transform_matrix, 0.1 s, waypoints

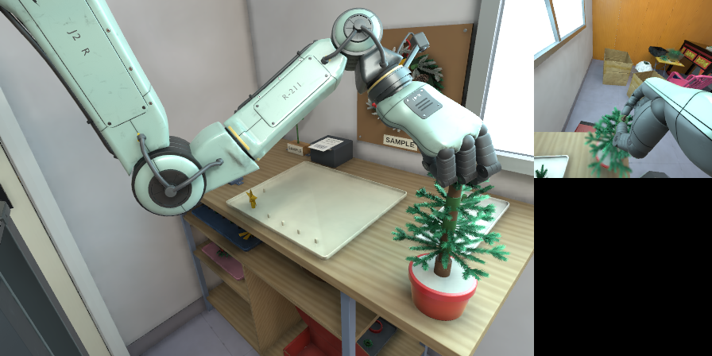R 534 -251 268, 36 -9 -93, -23 -97 0, 6, tips 22 37 129, 24 72 131, 8 53 80, -13 50 71. Camera 73 -480 521, 44 78 -44, 84 -54 -12
matrix: 0.904 -0.230 0.361 0.534 -0.213 -0.973 -0.086 -0.251 0.371 0.001 -0.929 0.268; gripper: 0.006; thumb: 0.022 0.037 0.129; index: 0.024 0.072 0.131; middle: 0.008 0.053 0.080; ring: -0.013 0.050 0.071

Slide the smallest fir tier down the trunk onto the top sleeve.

matrix: 0.905 -0.224 0.362 0.534 -0.208 -0.975 -0.083 -0.251 0.372 0.000 -0.928 0.266; gripper: 0.012; thumb: 0.022 0.032 0.129; index: 0.023 0.077 0.131
